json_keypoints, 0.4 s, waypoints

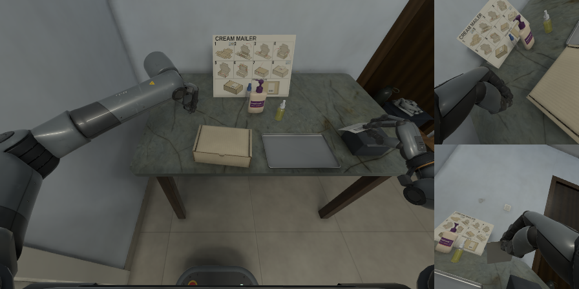R 527 -485 938, 80 32 -51, 56 -10 82, 0, tips 16 41 123, 24 51 125, 6 58 124, -13 57 120. L 671 102 900, -5 4 -100, -91 42 6, 0, tips 16 -40 123, 24 -51 125, 6 -50 124, -13 -52 120. Base. Head 0 50. Camera 128 0 1333, 64 0 -77, 0 -100 0
{"right": {"points": [430.8, -522.6, 999.2, 521.3, -483.8, 929.9, 532.5, -485.7, 946.3], "thumb": [16.1, 41.1, 122.9], "index": [23.8, 51.2, 124.9], "middle": [5.6, 58.1, 123.8], "ring": [-13.5, 57.0, 120.4]}, "left": {"points": [676.2, 98.3, 1019.8, 661.5, 106.7, 900.6, 679.6, 98.3, 899.4], "thumb": [16.4, -40.3, 122.6], "index": [23.9, -51.3, 124.6], "middle": [5.6, -50.2, 124.1], "ring": [-13.0, -51.9, 120.5]}, "base": [0.0, 0.0, 0.000], "head": [0.002, 0.871]}

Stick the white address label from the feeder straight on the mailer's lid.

{"right": {"points": [434.6, -411.2, 994.2, 531.3, -372.8, 933.5, 541.4, -376.8, 950.3], "thumb": [18.6, 47.1, 121.5], "index": [23.8, 45.1, 122.7], "middle": [5.6, 55.9, 122.9], "ring": [-13.7, 56.9, 120.4]}, "left": {"points": [675.9, 98.4, 1020.0, 661.3, 106.8, 900.8, 679.5, 98.4, 899.6], "thumb": [17.1, -42.6, 122.1], "index": [23.8, -50.2, 124.5], "middle": [5.6, -49.7, 123.9], "ring": [-12.5, -51.8, 120.5]}, "base": [-0.1, 0.0, 0.000], "head": [0.002, 0.869]}
